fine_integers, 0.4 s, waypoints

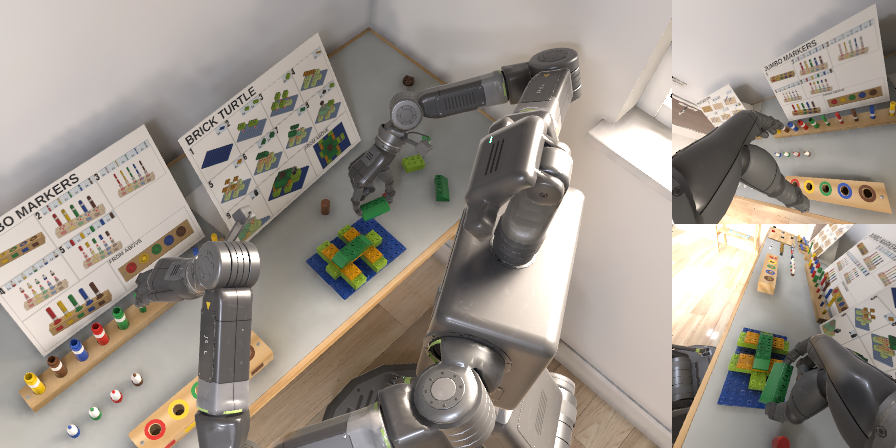R 253 -303 102, -24 21 -95, 70 71 -2, 39, tips 15 9 125, 15 81 125, 6 45 62, -10 43 56, -22 42 51. L 469 135 336, 0 0 -100, -100 0 0, 96, tips 15 12 123, 21 -106 124, 4 -106 125, -13 -107 122, -28 -104 102. Base. Camera 93 596 1455, 14 -51 -85, -95 -32 4
25347,-30256,10206,-10748,-26230,-1500,3926,1481,901,12465,1509,8150,12534,626,4504,6236,-999,4321,5560,-2190,4195,5102,46919,13512,33639,-22219,22208,29,9600,1506,1198,12309,2108,-10566,12423,400,-10620,12530,-1252,-10689,12155,-2813,-10438,10221,0,0,0

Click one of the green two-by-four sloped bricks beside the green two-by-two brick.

25424,-20761,9238,-8024,-27055,-1132,2384,1590,3346,12153,1674,5744,12129,627,4455,6261,-1030,4264,5566,-2150,4199,5117,46974,13494,33602,-22228,22221,22,9600,1506,1198,12309,2108,-10566,12423,400,-10620,12530,-1252,-10689,12155,-2813,-10438,10221,-18,1,-3
